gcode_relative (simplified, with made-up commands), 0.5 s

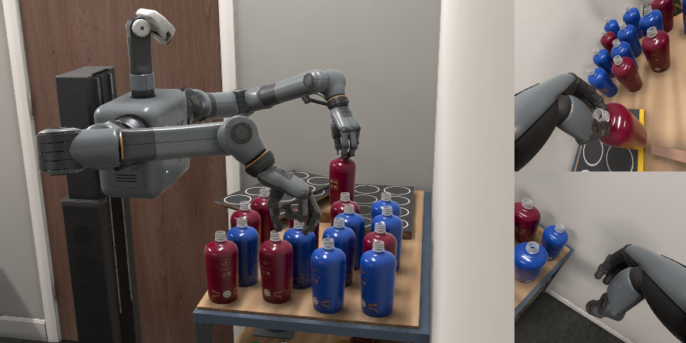R 522 -409 275, 0 0 -100, 100 0 0, 40, tips 17 18 124, 26 75 125, 6 75 124, -13 40 67. L 554 281 241, -1 1 -100, -58 81 1, 16, tips 17 -32 123, 25 -65 124, 6 -64 124, -13 -42 57. Base. Camera 755 -1728 803, -22 93 -29, 98 22 -3

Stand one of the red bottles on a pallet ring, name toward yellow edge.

T2 G91 G1 X50.8 Y81.6 Z8.8 A-0.2 B-0.2 C38.4 S1.4
